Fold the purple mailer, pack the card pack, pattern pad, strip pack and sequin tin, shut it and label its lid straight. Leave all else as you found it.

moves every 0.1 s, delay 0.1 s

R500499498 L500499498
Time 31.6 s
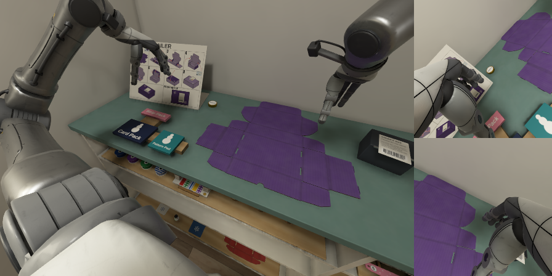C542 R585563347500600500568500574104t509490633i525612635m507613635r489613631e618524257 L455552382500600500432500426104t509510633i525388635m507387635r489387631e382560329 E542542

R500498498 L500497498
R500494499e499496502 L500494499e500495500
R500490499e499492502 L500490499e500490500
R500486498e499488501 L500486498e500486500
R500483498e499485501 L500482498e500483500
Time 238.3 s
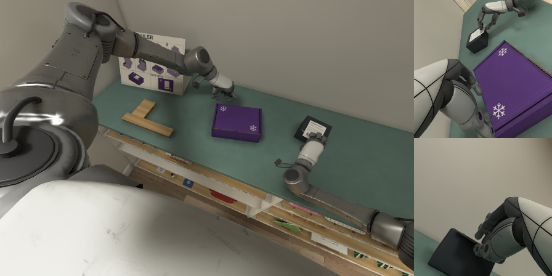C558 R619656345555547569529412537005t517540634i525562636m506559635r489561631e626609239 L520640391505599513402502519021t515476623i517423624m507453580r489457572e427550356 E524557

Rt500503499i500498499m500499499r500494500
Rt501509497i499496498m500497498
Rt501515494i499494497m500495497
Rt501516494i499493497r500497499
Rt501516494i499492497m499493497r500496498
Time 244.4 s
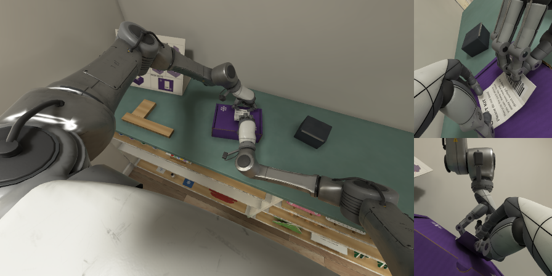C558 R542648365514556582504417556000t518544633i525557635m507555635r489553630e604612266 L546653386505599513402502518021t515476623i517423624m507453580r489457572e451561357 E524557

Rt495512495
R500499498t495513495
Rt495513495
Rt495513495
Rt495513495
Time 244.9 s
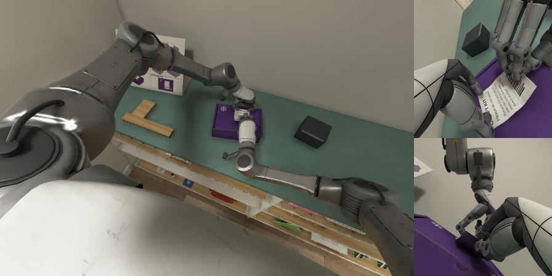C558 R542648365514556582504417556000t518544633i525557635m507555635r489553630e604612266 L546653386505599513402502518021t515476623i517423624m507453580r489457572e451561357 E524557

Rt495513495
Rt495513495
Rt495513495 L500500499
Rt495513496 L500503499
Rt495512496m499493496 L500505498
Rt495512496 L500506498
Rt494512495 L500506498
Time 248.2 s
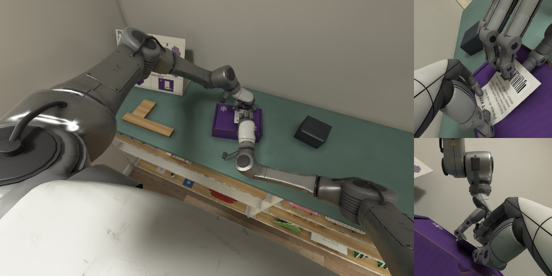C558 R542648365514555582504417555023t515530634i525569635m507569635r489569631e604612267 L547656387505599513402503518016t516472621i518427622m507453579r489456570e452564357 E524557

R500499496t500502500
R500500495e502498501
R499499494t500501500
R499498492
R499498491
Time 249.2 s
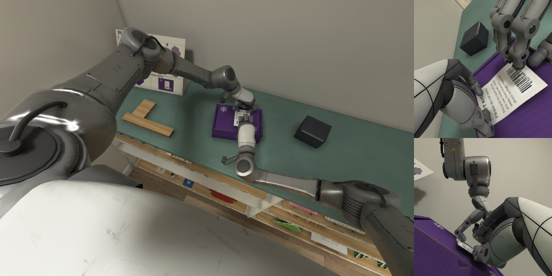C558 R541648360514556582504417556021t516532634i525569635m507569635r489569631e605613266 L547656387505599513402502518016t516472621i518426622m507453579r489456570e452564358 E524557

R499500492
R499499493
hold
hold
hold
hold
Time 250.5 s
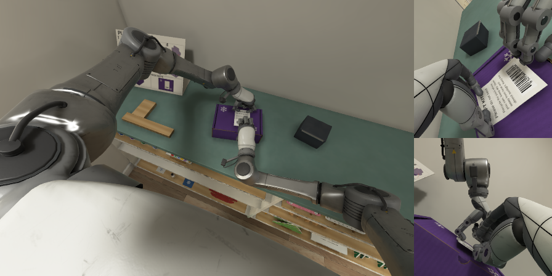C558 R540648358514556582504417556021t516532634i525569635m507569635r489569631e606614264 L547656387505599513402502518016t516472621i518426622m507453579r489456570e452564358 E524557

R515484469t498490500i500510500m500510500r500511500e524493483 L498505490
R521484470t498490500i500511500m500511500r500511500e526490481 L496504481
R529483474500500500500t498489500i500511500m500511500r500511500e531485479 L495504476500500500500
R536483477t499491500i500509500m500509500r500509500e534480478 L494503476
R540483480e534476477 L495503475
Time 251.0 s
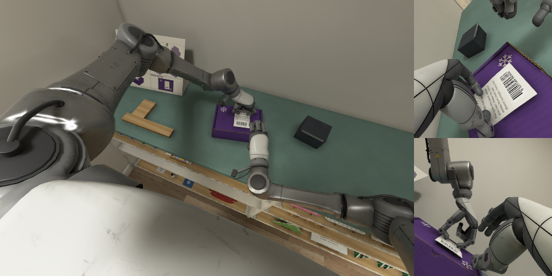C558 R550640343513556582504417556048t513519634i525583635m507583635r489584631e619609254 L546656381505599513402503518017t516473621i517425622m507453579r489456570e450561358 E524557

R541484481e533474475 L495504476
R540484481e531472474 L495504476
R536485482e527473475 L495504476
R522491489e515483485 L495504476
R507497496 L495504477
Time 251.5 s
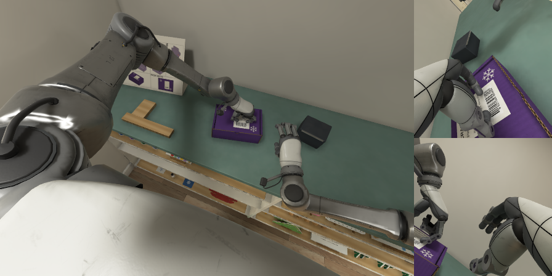C558 R571631332513556582504417556059t512513634i525588635m507588635r489589631e636595239 L543656369505599514402503518018t516473621i517424623m507453579r489456570e448556358 E524557

L496503486
L497503494
L498503497
hold
hold
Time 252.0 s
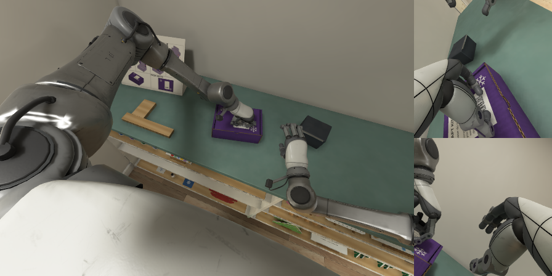C558 R573631331513556582504417556059t512513634i525588635m507588635r489590631e638593238 L542656364505599513402502518018t516473621i517424623m507453579r489456570e448554359 E524557

hold
hold
R498499499
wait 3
L498492497t500502501i500499501r500500501
L496481497t499505501i499497501m500500501
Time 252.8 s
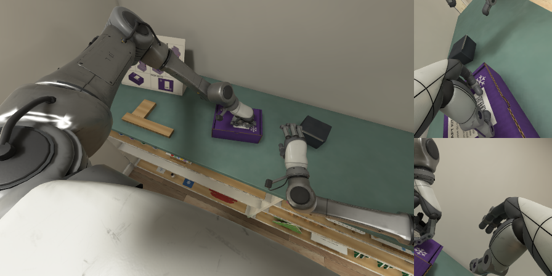C558 R573631331513556582504417556059t512513634i525588635m507588635r489590631e637593238 L542656364505599513402502518018t516473622i517424623m507453579r489456570e448554359 E524557

L488475500t499507500i499495500r500500501
L476476501t499506500i499494500
L463480503
L455484504
L452486504
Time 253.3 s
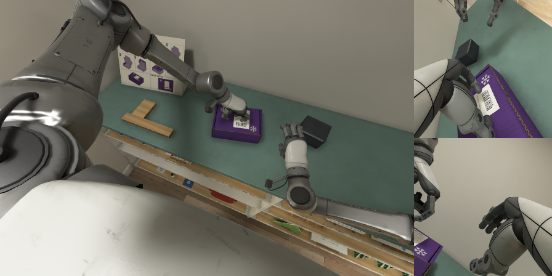C558 R573631331513556582504417556059t512513634i525588635m507588635r489590631e637593238 L530644365505599514402503518029t515481622i516417624m507453580r489456571e437543358 E524557

L452486504
L453486504
L456487503
L473492501
hold
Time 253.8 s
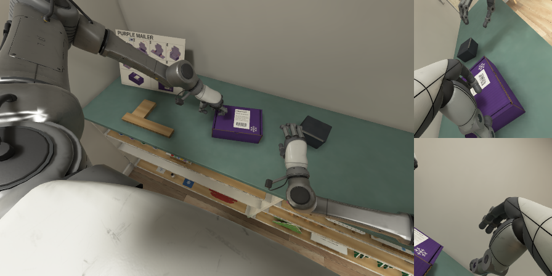C558 R573631331513556582504417556059t512513634i525588635m507588635r489590631e638593238 L505637367505599514402503518030t514481622i516417624m507453580r489456571e412539351 E524557

hold
hold
hold
hold
L498499498
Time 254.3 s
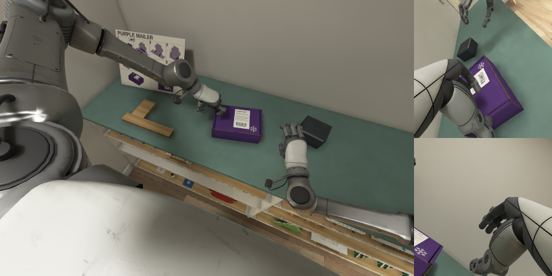C558 R573631331513556582504417556059t512513634i525588635m507588635r489590631e638593238 L505637367505599513402502518030t514481622i516417624m507453580r489456571e410539350 E524557

hold
hold
hold
L521504501t501496500i501503500
L541509504t501494500i501505500
L549512506
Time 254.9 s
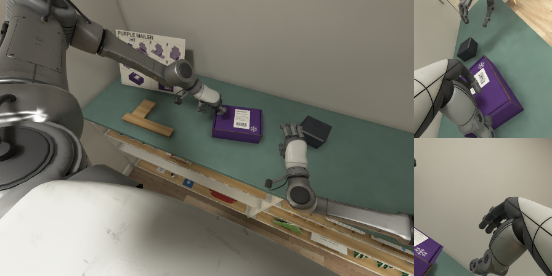C558 R573631331513556582504417556059t512513634i525588635m507588635r489590631e638593238 L508638368505599513402503518029t515480622i516418624m507453580r489456571e414539352 E524557

L549512506t500500499i500502500
L548511505t500496499i500505498m500500499r500500499
L546511505t500501500i500501500m500500501r500500501
L540513505t500496500i501504499m500500499r500500499e537523504
L532516505t500501501i500499501m500500501r500500501
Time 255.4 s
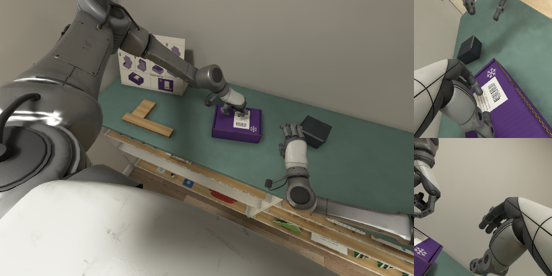C558 R573631331513556582504417556059t512513634i525588635m507588635r489590631e637593238 L534645371504599512402502518020t516475622i517424623m507453580r489456571e439546358 E524557

L519517504
L508515503
L501516501
L500514502
L500509506
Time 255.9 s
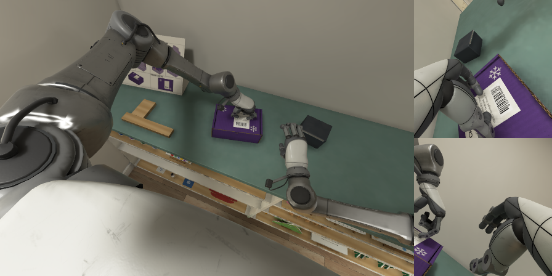C558 R573630331513556582504417556059t512513634i525588635m507588635r489590631e638593238 L544654374504599513402502518021t515475622i517424624m507453580r489456572e448556358 E524557

L501504511
L501504514
L501504516
L501504516i499498501
L501504515
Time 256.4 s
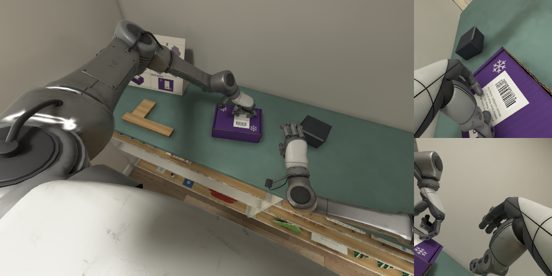C558 R573630332513556582504417556059t512513634i525588635m507588635r489590631e638593239 L545655380505599513402502518019t516474621i518425623m507453580r489456572e449561358 E524557

L500504514t500503502
L500504513i499497502
L499504509t499504502
Li499497502
L498505502
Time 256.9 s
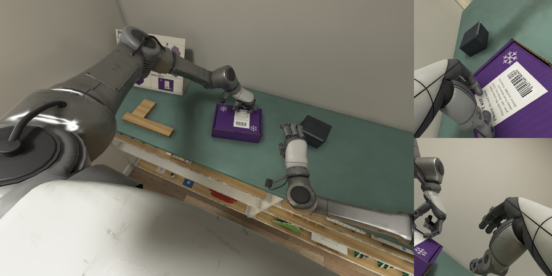C558 R573630332513556582504417556059t512513634i525588635m507588635r489590631e638593239 L547655386505599513402503518019t516474621i517424623m507453580r489456572e451563358 E524557

Lt499505503i499497502
L498503501t499506503i499495502
L498495502t498511502i498491501
L497485501t498513502i498489501
L494477499t499508500i500496499
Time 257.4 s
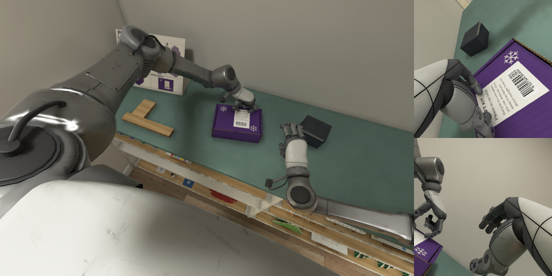C558 R573630331513556582504417556059t512513634i525588635m507588635r489590631e638593238 L546654386505599513402502518030t514481624i516417625m507453580r489456572e450561358 E524557

L487473497t500499499i500501499
L473478495i501503499
L461483494t500496499
L456487493i500501500
L455488494
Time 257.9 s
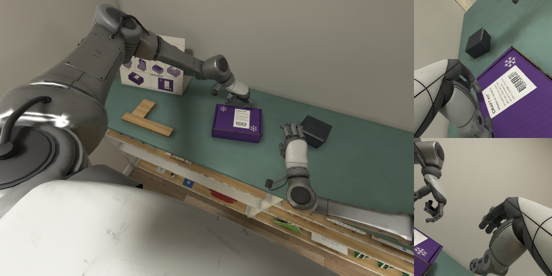C558 R573630331513556582504417556059t512513634i525588635m507588635r489590631e637593238 L536643385505599514402502518031t514482623i517417624m507453580r489456572e439551358 E524557

L455488494
L455488493
L455488493
L458489493
L474493495
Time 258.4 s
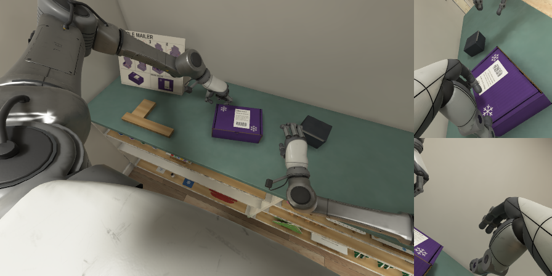C558 R573630331513556582504417556059t512513634i525588635m507588635r489590631e638593238 L511637382505599514402503518030t514481623i516417624m507453580r489456572e416544353 E524557

hold
hold
hold
hold
hold
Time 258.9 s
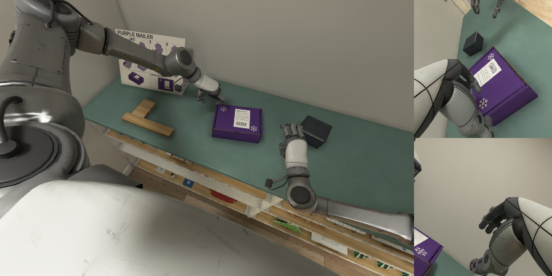C558 R573630331513556582504417556059t512513634i525588635m507588635r489590631e638593238 L505635381505599513402503518030t514481623i516417624m507453580r489456572e411543350 E524557

hold
hold
hold
hold
L500499499
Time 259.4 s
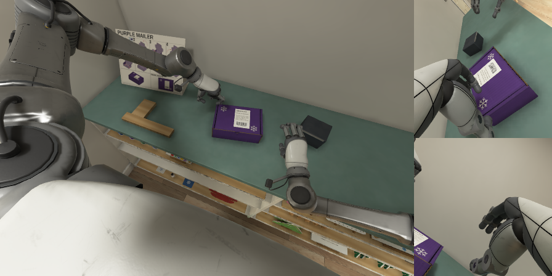C558 R573630331513556582504417556059t512513634i525588635m507588635r489590631e638593238 L505635381505599513402503518030t514481623i516417624m507453580r489456572e411543351 E524557

hold
hold
hold
hold
hold
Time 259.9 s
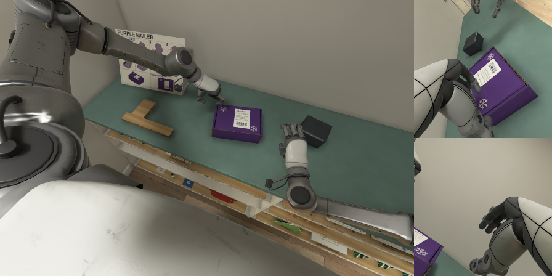C558 R573630331513556582504417556059t512513634i525588635m507588635r489590631e638593238 L505635381505599513402502518030t514481623i516417624m507453580r489456572e411543351 E524557

done
